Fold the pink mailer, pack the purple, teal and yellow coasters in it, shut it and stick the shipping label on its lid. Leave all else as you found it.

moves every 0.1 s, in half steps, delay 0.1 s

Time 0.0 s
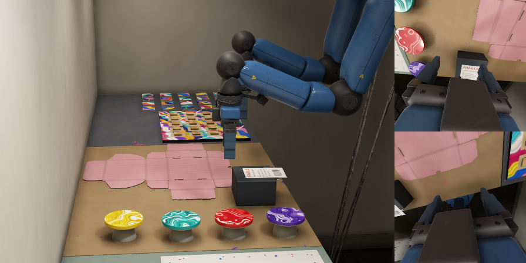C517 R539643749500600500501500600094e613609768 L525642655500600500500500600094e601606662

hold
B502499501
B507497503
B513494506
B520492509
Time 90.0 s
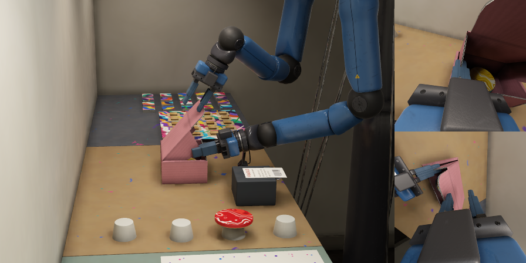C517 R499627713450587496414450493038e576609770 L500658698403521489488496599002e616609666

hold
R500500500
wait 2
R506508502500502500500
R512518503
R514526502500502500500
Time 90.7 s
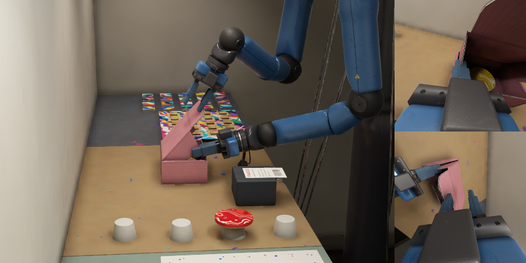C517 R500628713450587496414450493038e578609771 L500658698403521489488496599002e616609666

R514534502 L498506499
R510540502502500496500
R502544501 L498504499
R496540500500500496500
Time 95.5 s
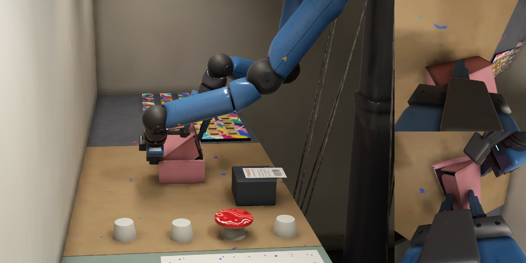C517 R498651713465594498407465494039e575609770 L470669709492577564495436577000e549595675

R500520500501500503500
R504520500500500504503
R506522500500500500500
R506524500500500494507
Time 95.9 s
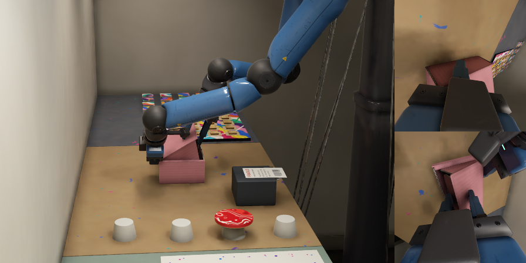C517 R499654713463593498407463494039e577609771 L470669709492577564495436577000e549595675

R504524500499500491500
R506520500500500494500
hold
R500508500
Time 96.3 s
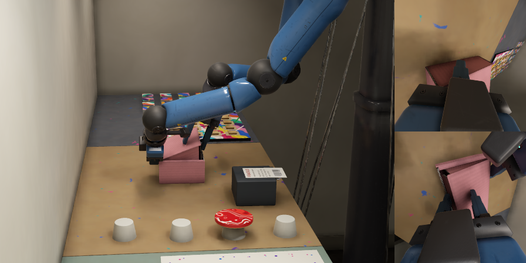C517 R501658713467594498406467494048e576609771 L470669709492577564495436577000e549595675

hold
hold
hold
R504488502499500497508 L493494495
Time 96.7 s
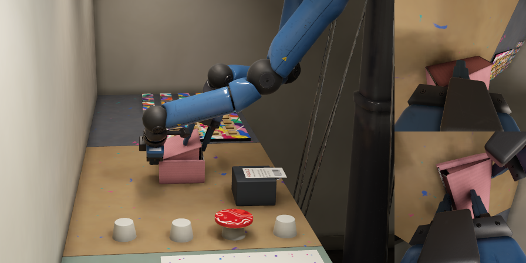C517 R501658713467594498406467494048e576609771 L470670709492577564495436577000e549595675

R506470502 L486486487
R489448515500500496500 L480472470
R472440530501500492500 L482458451
R458462537501500492500 L481448438
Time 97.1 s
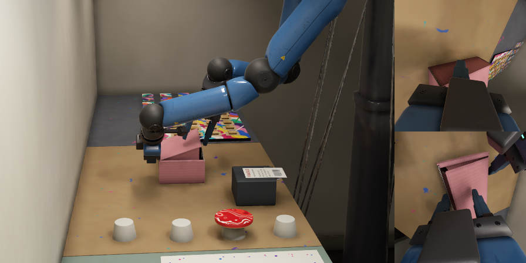C517 R498649717471596498405470494056e574609770 L467664703492577564495436577000e547594672

R456494538501500492500 L486448435500500500510
R470518529500500494500 L506460450497488503508
R489530515500500496500 L525472467491476507500
R502534510 L538476477490472509511
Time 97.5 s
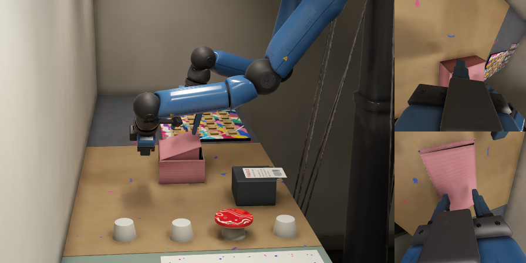C517 R491651722476597498403476494056e570608770 L467655691485579560489438578010e555599669

R506536507 L541472474487464510500
R507540505 L546470467485454511500
R505538504 L549466460481444514512
R503530503501500498500 L554462455478436517500
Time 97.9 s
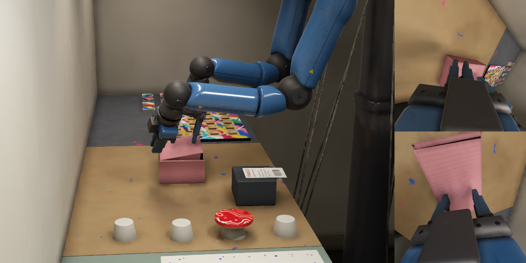C517 R493659723476597498403476494056e572609771 L478648684460582541468446578019e579608673

R501520503 L557460452477432519507
R499510502 L561458452475430518500
L564456451476428520506
L567458454484432523500
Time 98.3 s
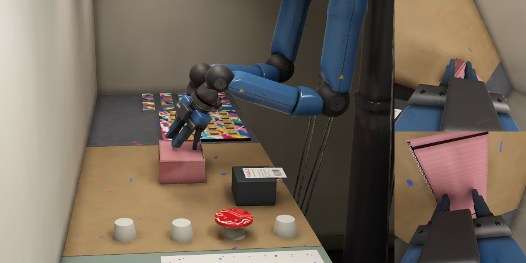C517 R493662723477597498403477494056e571609771 L489640675440580504440452564031e605611677

R500496500 L571462460498438532500
R500486500 L572466468514450543500
R500466504499500502460 L574468475526462552500
R500438515496500500460 L575468475529466554500
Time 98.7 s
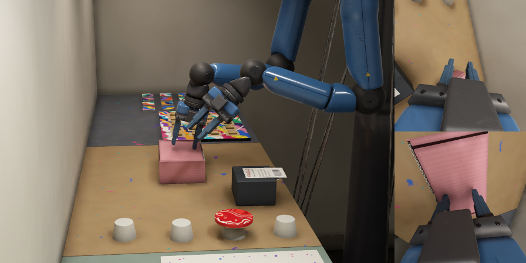C517 R493660724476597498403476494056e572609771 L505632666425563477434433534032e632606675

R502420527493500497460 L575472477527470548503
R502422538491500496500 L566476482524474541500
R498430545491500496460 L558482485520480535500
R497430549491500496468 L544494488512488523500
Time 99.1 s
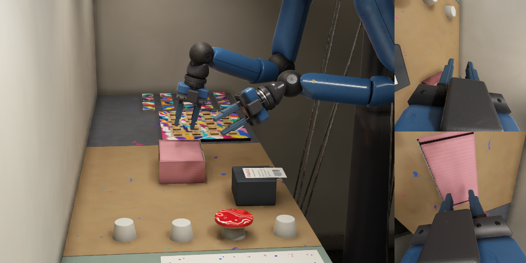C517 R493641732478597491403478496017e572609774 L522625661413538469459409504035e652595671

R498424551491500496500 L532510492
R499434543493500497500 L518512494
R500454530494500498500
R499476517
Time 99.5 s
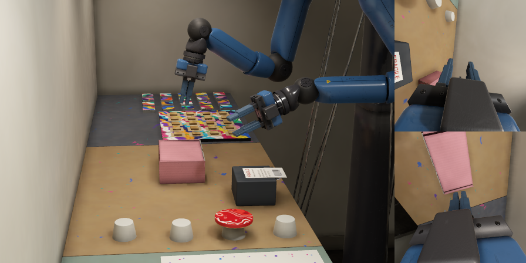C517 R493628740480597486402479497000e570609776 L527626660412535468462407501035e657592671

hold
hold
hold
hold
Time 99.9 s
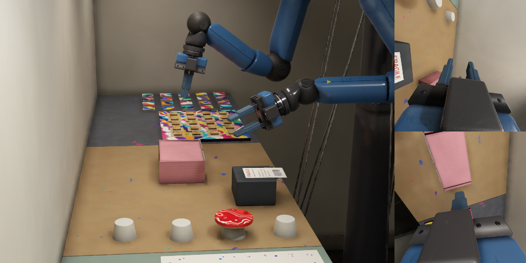C517 R493626742480597485402480497000e569609776 L527627660412535468462407501035e657592671

hold
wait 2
L503496499
R502498501
hold
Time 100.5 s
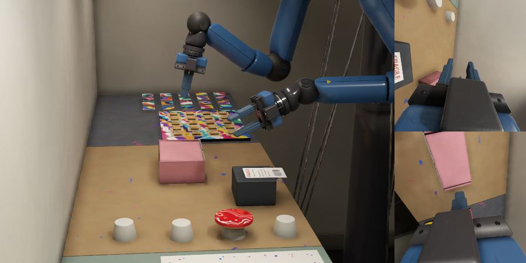C517 R493626742480597485402480497000e569609776 L527626660412535468462407501035e657592671

hold
R500500500
B496498502
B485494505
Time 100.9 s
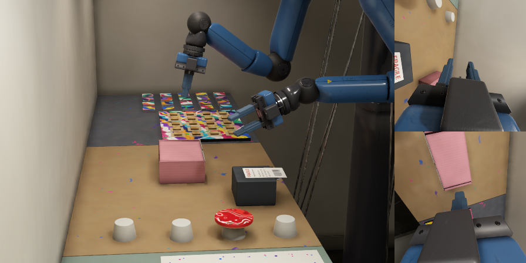C517 R493627742481597485402480496000e570609776 L528626660412536468462407501035e658592671

B472489509
B461484512
B454481515
B451480516
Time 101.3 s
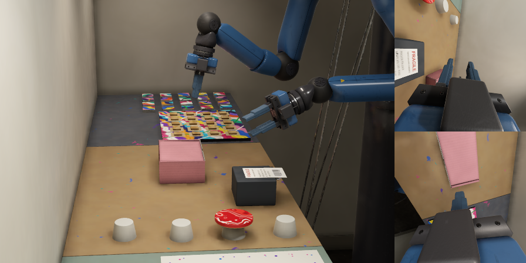C517 R510626746481597485402480492000e583609783 L548626666414535464462407499035e674592681

B452480516
B457482515
B465486512
B476491508
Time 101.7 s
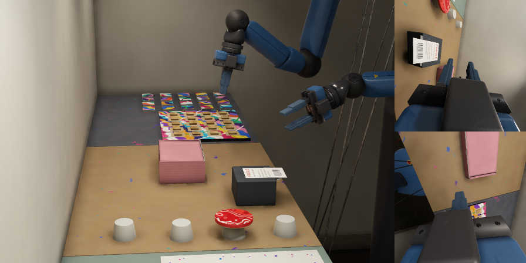C517 R528626752481597483403479488000e599609791 L569626673415535461463407498035e695592694

B489496504
hold
L493504495
hold
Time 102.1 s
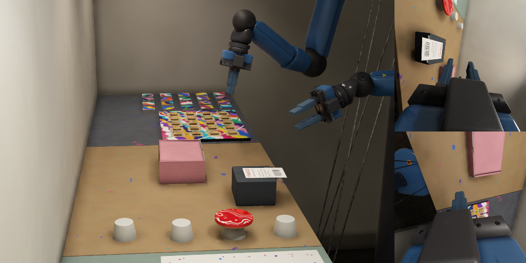C517 R529626752482597484403480488000e601609793 L570626673415535461463407498035e698592696

hold
hold
hold
hold
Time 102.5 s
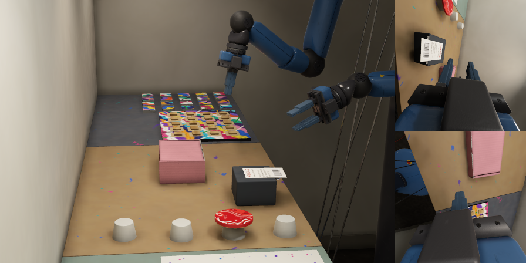C517 R529626752482597484403480488000e601609792 L570626674415535461463407498035e698592696

hold
hold
hold
R500504500 L500504500
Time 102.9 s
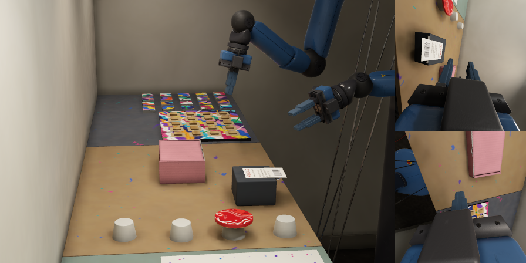C517 R528626752482597484403480488000e601609793 L569626673415535461462407498035e698591696

R502516501e500516500 L502516501e500516500
R502530501e498534499 L502530501e500534500
R502542501e500544500 L500542500e500542500
R498550499e504542502 L500550500e498542499
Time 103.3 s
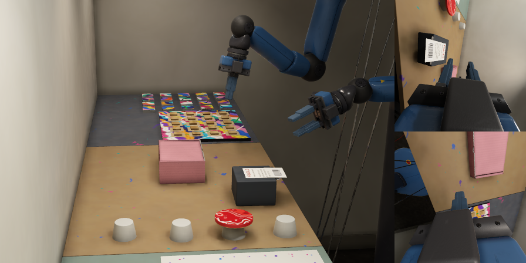C517 R529633752482597484403480488000e602615793 L570633673415535461462407498035e698598696

R498548499e504540502 L498546499e498540499
R500540500e502540501 L500540500e500540500
R502540501e500540500 L502540501e500540500
R502540501e500540500 L502540501e500540500
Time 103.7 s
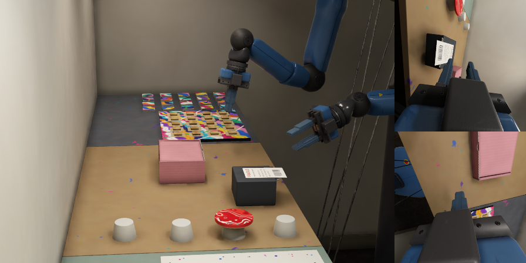C517 R528643752482597484403480488000e602624793 L570643673415535461462407498035e698607696

R502536501e498540499 L500536500e500540500
R500538500e500540500 L500538500e500540500
R498540499e500540500 L500540500e501540498
R500540500e500540500 L500540500e501540498
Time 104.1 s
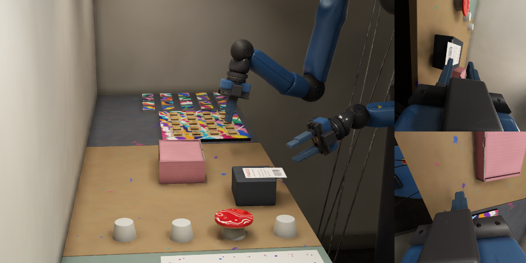C517 R528653752482597484403480488000e602633793 L570653673415535461462407498035e698615696

R500530500e496540498 L500532500e500540500
R500516500e494530498 L500518500e502530501
hold
R500500500
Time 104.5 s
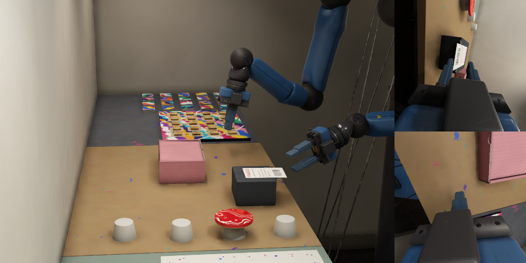C517 R528656752482597484403480488000e601639792 L570656673415535460462407498035e698622696

hold
hold
hold
L485508494500500500508
L469514487
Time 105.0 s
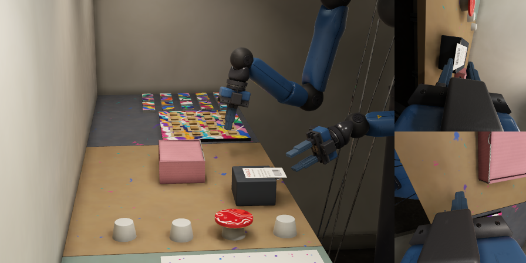C517 R528656752482597484403480488000e601639792 L568657673415535461462407498035e697622697

L465514485
L469512487500500500465
L480508491
L491506496
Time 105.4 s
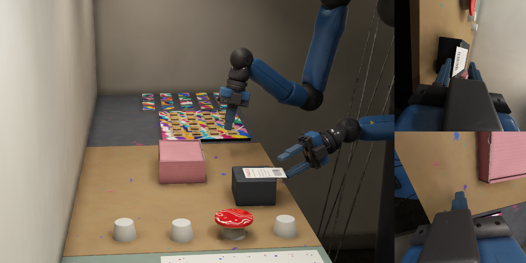C517 R528656752482597484403480488000e601639792 L562659670415535460463407498043e690627702

L496502498
hold
hold
hold
